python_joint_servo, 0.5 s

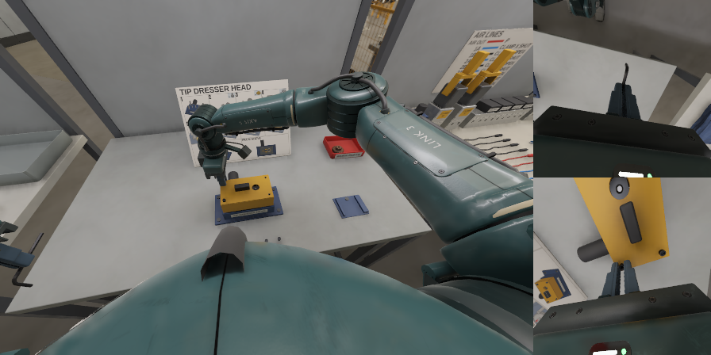R joints 90 -1 -106 70 -84 75 167, 477 62 963, 0 1 -100, -99 13 0, 8. L joints 91 103 -89 129 -89 91 -154, 276 422 1048, 0 0 -100, -1 100 0, 4. Torso joints 475. Base. Head -10 50. Camera 105 -13 1398, 63 -11 -77, -17 -99 0
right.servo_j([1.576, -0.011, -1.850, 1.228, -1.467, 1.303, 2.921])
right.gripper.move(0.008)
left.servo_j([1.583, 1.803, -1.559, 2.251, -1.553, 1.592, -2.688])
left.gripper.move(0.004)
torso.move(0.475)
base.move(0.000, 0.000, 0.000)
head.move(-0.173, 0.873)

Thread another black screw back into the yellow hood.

right.servo_j([1.559, -0.010, -1.831, 1.222, -1.486, 1.318, 2.230])
right.gripper.move(0.023)
left.gripper.move(0.000)
head.move(-0.175, 0.872)
